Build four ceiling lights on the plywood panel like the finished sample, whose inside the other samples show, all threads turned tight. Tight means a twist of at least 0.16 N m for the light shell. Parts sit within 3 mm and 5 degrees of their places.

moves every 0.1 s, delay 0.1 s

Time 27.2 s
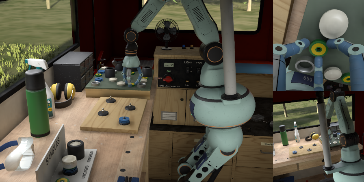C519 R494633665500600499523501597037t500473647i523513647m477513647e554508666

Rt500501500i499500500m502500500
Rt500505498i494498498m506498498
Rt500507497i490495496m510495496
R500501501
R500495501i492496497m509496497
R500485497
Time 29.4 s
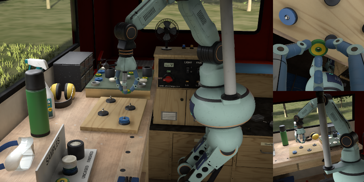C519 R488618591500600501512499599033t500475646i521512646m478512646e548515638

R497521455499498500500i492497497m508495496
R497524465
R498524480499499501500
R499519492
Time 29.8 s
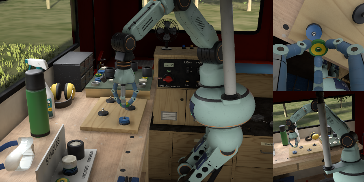C519 R487626572501600501509499600033t500475646i521512646m478512646e542525625

R500513498
R500508500
hold
hold
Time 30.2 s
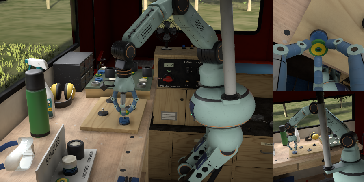C519 R486632569500600500509500600033t500475646i521512646m478512646e541528623

hold
R499503500
R499507500
R499508500
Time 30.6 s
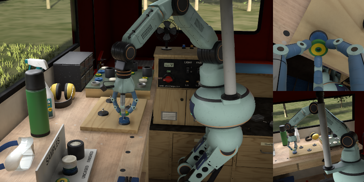C519 R486633569500600500509500600033t500475646i521512646m478512646e540528623

R500507500
R500506500
R500506500
R500506500
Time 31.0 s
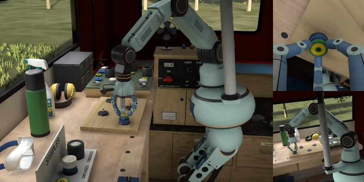C519 R486636569500600500509500600033t500475646i521512646m478512646e540530622

R500505500
R500503500
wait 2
Rt500503499i496498499m504498499
Rt500501500i499500500m500500501
Rt500498500i502501500m498501500
Rt500496500i504502500m497502500
Rt500493500i506504500m495503500
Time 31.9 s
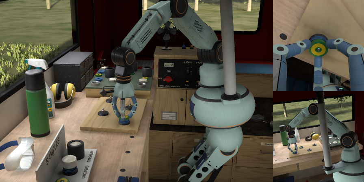C519 R486638569500600500509500600035t500475647i522512646m477512647e539531622

Rm495503500
Rm497502500
hold
R500497500
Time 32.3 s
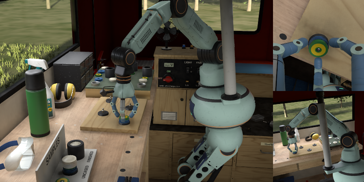C519 R486638569500600500509500600048t500468647i527516647m472515646e539531622

R500492500
R501483502t500497500i502501500m498502500
R501472505
R503466514t500498500i502501500
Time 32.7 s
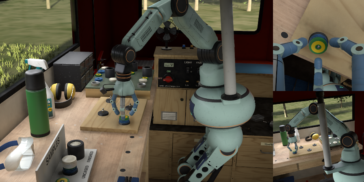C519 R486635570500600500509500600050t500467647i528517647m471516646e540529623

R507467529
R509473542
R510479549
R511487551501500499500
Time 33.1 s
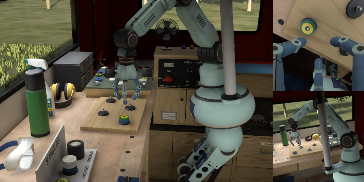C519 R488622578499600499509501600054t500465647i530518647m470517647e547518633

R512491553
R512495553
R511497554
R511499554
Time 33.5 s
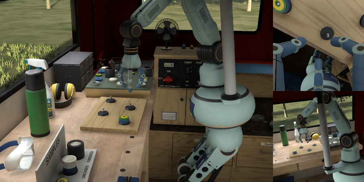C519 R494616604500600499509501600054t500465647i530518647m470518647e555509647

R512500554
R512501553
R511502553
R511504554
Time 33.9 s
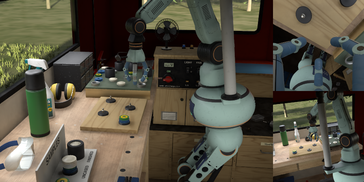C519 R500616627500600499509501600054t500465647i530518647m470518647e564503657

R511506553
R511509550
R510513546
R508516536501500499500
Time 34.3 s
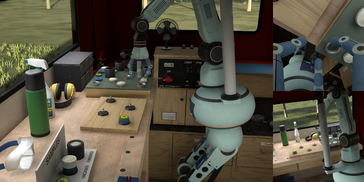C519 R505619650499600499509501600054t500465647i530518647m470518647e571501664

R504518522
R501516510
R501512503
R500506501
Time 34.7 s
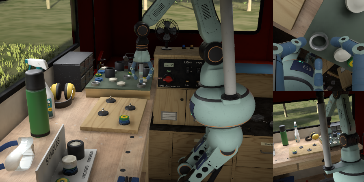C519 R508626661500600500509500600054t500465647i530518647m470518647e568502665

hold
hold
hold
R500503500
R500507500
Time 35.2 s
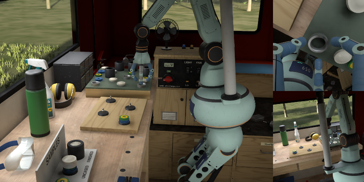C519 R508627661500600500509500600054t500465647i530518647m470518647e567502665

R500510500
R500512500
R500510500
R500507500
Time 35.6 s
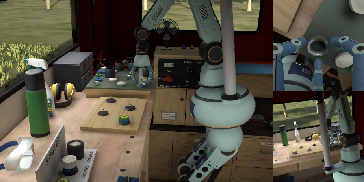C519 R508631661500600500509500600054t500465647i530518647m470518647e564503665

hold
hold
Rt500505500i496497500m504498500
hold
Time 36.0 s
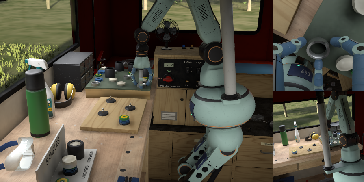C519 R508633661500600500509500600054t500465647i530518647m470518647e563504665

Rt500505500i496497500m504498500
Rt500505500i496498500m504497500
Rt500505500i496498500m504497500
Rt500501500i498499500m501499500
Rt500504498i494497498m505497498
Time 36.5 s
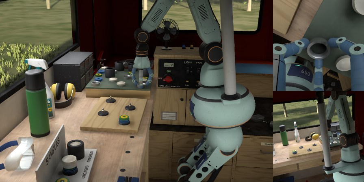C519 R508633661500600500509500600044t500471647i526515647m474515647e563504665

Rt500507497i490494496m510494496
R500500500t500509496i489493495m512493495
R500495500
R500488499t500508497m511494496
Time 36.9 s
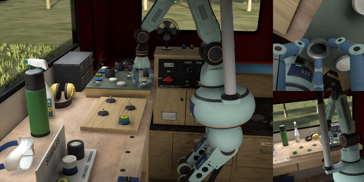C519 R508633661500600500509500600042t500472646i524514646m475515646e563504665

R499479493
R498473485
R494473471
R491478459
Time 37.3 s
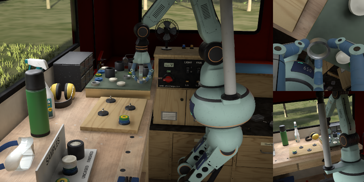C519 R507625658500600500509500600041t500472646i524514646m475514646e569501665

R489484452
R488489449
R488493448
R489496447
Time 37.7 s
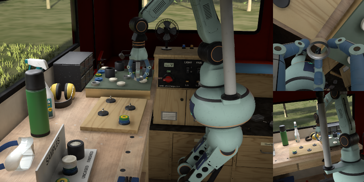C519 R502617638500600501509499600041t500472646i524514646m475514646e567502661

R489498447
R488499447
R488501447499500501500
R489502448
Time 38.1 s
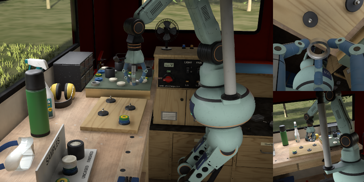C519 R497616615501600501509499600041t500472646i524514646m475514646e559506652

R489504448
R488506448
R488509449
R489512450
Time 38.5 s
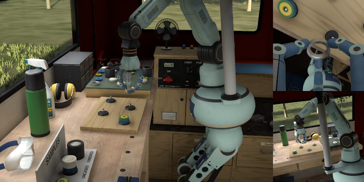C519 R492617592500600501509499600041t500472646i524514646m475514646e551513640

R491518455
R492523463
R494524476
R497522488
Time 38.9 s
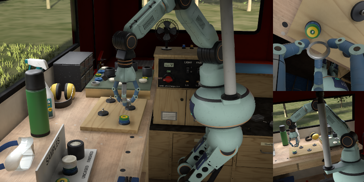C519 R487625573500600501509499600041t500472646i524514646m475514646e543524626

R499516496
R499510500
R500505501
hold
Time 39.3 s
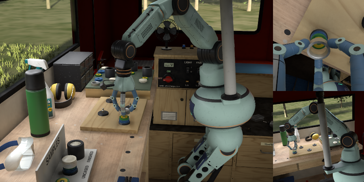C519 R486632569500600500509500600041t500472646i524514646m475514646e541528623

hold
hold
R499502500
R499505500t500508498i491493496m512495496
R499507499
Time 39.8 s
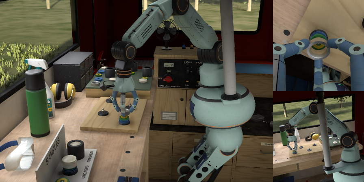C519 R486632569500600500509500600041t500472646i524514646m475514646e541528623

R500507499
R500506500
R500505501
R500504500
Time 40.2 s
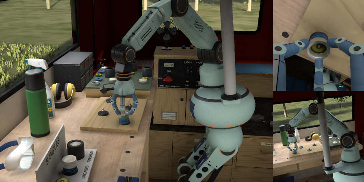C519 R486635569500600500509500600041t500472646i525513646m475515646e540530622

R500504500
hold
R500501500
Ri489494496m510494496
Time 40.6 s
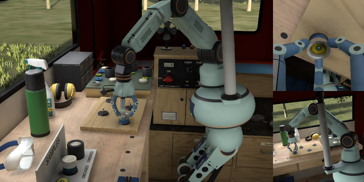C519 R486637569500600500509500600041t500472646i525513646m475515646e539530622

hold
Rt500506498i492496497m507495497
Rt500502499i497498499m503499499
Rt500499500i501500500m499501500
Rt500497500i503501500m498502500
Rt500495500i504502500m496502500
Rm497502500
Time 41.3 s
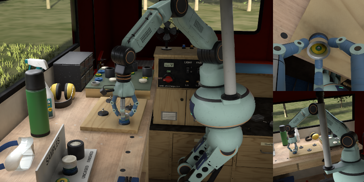C519 R486637569500600500509500600045t500470646i527514646m474516646e539530622

Ri502502500
Rm498500500
R500499500t500499500
R500494500i501501500
R500487501i500501500
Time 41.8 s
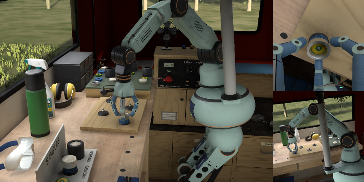C519 R486637569500600500509500600053t500466646i530516646m470517646e539530622

R499477504
R499468510
R498467526
R498472541
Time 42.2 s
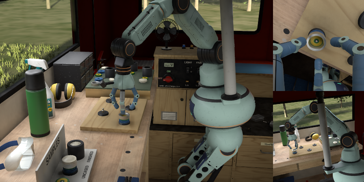C519 R486627571500600500509500600054t500465646i530517646m470517646e542526625

R497479550
R496486553
R496491555
R496494555
